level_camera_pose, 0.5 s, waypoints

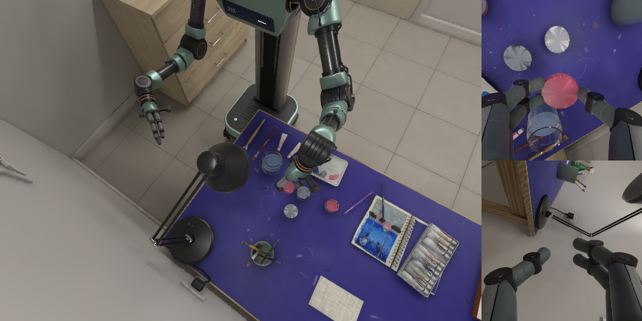R -356 797 433, 35 12 -93, 35 -94 1, 29, tips 0 -23 145, 12 22 147, -12 22 146. L 113 807 241, -20 97 -14, -87 -24 -44, 42, tips 0 29 145, 12 -30 146, -12 -31 146. Camera 940, -5 92 39, 100 6 0
R411699358535512407535406501029t500500500i500500500m500500500 L528702310480597486413476456042t500500500i500500500m500500500

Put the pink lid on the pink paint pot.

Rm500499500 L564715303498600499413498451027t500487497i500511498m500511498
